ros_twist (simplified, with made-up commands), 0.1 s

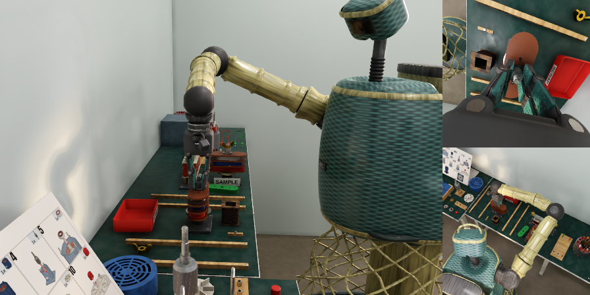R 619 119 144, 0 0 -100, 99 -15 0, 20. Base. Camera 676 1158 534, -11 -96 -27, -99 11 2

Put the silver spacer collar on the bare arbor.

twist: {linear: {x: 0.000, y: 0.000, z: 0.000}, angular: {x: 0.00, y: 0.00, z: 0.00}}
gripper: {position: 0.035}
cmd_vel: {linear: {x: 0.000, y: 0.000}, angular: {z: 0.00}}
